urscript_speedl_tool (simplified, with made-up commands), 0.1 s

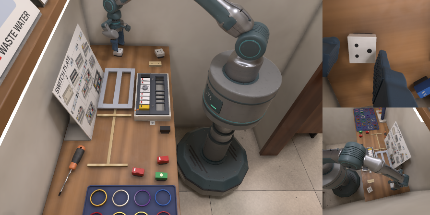R -224 820 1120, -5 100 -7, -40 -8 -91, 53. Base. Camera 1731, 3 76 65, 100 -4 0

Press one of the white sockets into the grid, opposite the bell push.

speedl(in_tool([0.010, 0.006, -0.003, 0.00, 0.04, -0.58]), a=5)
rq_move(105)
set_base([0.000, 0.000, 0.00])
